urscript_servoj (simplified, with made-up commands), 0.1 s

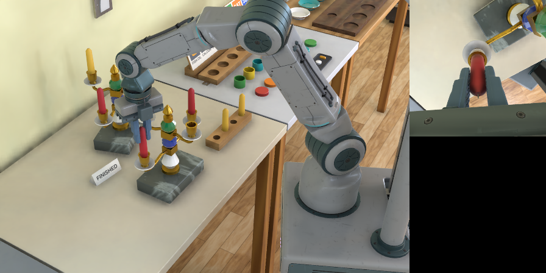R joints -25 26 -39 103 18 58 31, 538 -51 231, -1 -1 -100, -80 -61 1, 18. Torso joints 592. Base. Camera 233 1153 1153, 9 -79 -60, -99 -11 -1
servoj([-0.4278, 0.4479, -0.6825, 1.8037, 0.3165, 1.0135, 0.5423])
rq_move(213)
set_torso([0.592])
set_base([0.000, 0.000, 0.0000])

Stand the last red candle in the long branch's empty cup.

servoj([-0.4385, 0.4640, -0.6990, 1.8134, 0.3391, 0.9977, 0.5229])
rq_move(224)
